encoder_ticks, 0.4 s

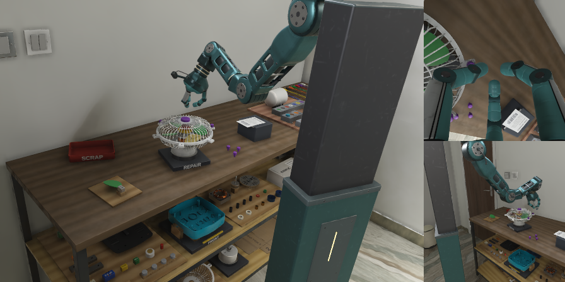R joints -7 33 80 34 -104 67, 613 122 1014, 45 2 -90, 50 -84 23, 22, tips 0 -19 152, 16 9 153, -17 10 152. Torso joints 804. Base. Camera -706 627 1530, 81 -38 -44, -39 -92 7
1965,2419,2955,2434,870,2805,22,0,-19,152,16,9,153,-17,10,152,804,0,0,2048

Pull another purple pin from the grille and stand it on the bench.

1967,2557,2694,2502,924,3117,22,0,-19,152,16,9,152,-16,9,152,804,0,0,2048
